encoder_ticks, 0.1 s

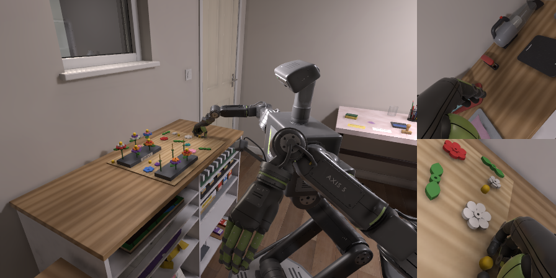R joints 116 107 -119 93 63 -54 33, 351 -658 4, 0 0 -100, 79 -61 0, 13, tips 18 27 106, 18 67 108, 6 44 75, -10 40 66, -21 39 59. L joints 83 93 -45 124 76 -107 62, 334 454 237, 0 0 -100, -77 -64 0, 96, tips 15 12 123, 21 -106 124, 4 -106 125, -13 -107 122, -28 -104 102. Torso joints 363. Base. Camera 449 826 637, -10 -91 -40, -99 10 1
3365,3261,697,3108,2770,1432,2427,13,18,27,106,18,67,108,6,44,75,-10,40,66,-21,39,59,2993,3108,1539,3462,2914,828,2750,96,15,12,123,21,-106,124,4,-106,125,-13,-107,122,-28,-104,102,363,0,0,2048

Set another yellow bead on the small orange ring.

3363,3261,694,3106,2770,1436,2427,8,18,32,106,18,62,107,6,44,75,-10,40,66,-21,39,60,2993,3108,1539,3462,2914,828,2750,96,15,12,123,21,-106,124,4,-106,125,-13,-107,122,-28,-104,102,363,0,0,2048
